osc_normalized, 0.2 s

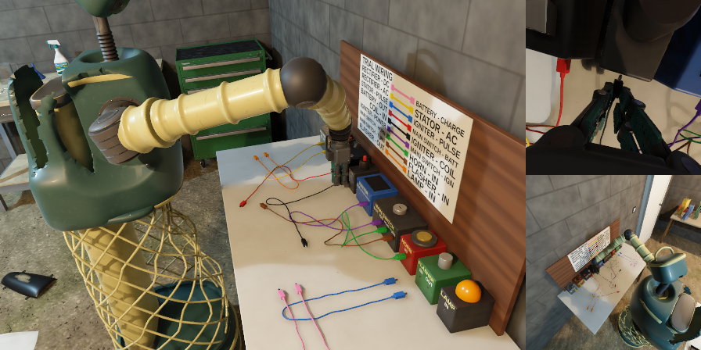R 753 -41 63, 0 0 -100, 3 -100 0, 13. Base. Camera 355 -1246 850, 8 86 -51, 99 -14 -9

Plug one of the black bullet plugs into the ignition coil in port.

[0.030, 0.008, 0.006, 0.000, 0.000, 0.000, 1.00, 0.000, 0.000, 0.000]
